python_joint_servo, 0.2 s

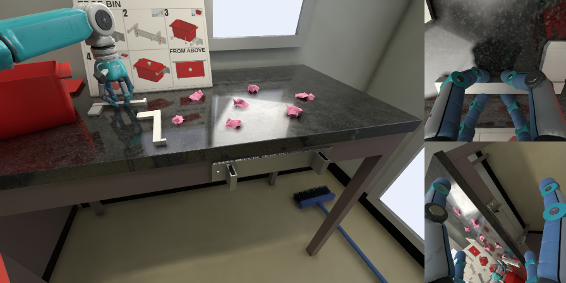R joints 41 56 -35 107 70 -65 -103, 524 -226 1009, 42 45 -79, -83 54 -14, 126, tips 0 -73 123, 72 0 123, 0 72 123, -72 0 123. L joints 18 53 1 73 51 -96 -8, 415 591 873, 1 0 -100, -100 -2 -1, 25, tips 0 19 123, 18 0 124, 0 -19 123, -19 0 123. Torso joints 519. Base. Head 36 37. Camera 146 51 1126, 65 47 -60, 59 -81 0
right.servo_j([0.713, 0.971, -0.609, 1.860, 1.223, -1.134, -1.804])
right.gripper.move(0.126)
right.move_thumb(0.000, -0.073, 0.123)
right.move_index(0.072, 0.000, 0.123)
right.move_middle(0.000, 0.072, 0.123)
right.move_ring(-0.072, 0.000, 0.123)
left.servo_j([0.310, 0.932, 0.011, 1.278, 0.898, -1.678, -0.132])
left.gripper.move(0.025)
left.move_thumb(0.000, 0.019, 0.123)
left.move_index(0.018, 0.000, 0.124)
left.move_middle(0.000, -0.019, 0.123)
left.move_ring(-0.019, 0.000, 0.123)
torso.move(0.519)
base.move(0.000, 0.000, 0.000)
head.move(0.628, 0.647)

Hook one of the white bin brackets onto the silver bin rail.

left.servo_j([0.311, 0.931, 0.010, 1.275, 0.896, -1.676, -0.132])
left.gripper.move(0.007)
left.move_thumb(0.000, -0.007, 0.106)
left.move_index(-0.017, 0.000, 0.096)
left.move_middle(0.000, 0.015, 0.097)
left.move_ring(0.017, 0.000, 0.096)
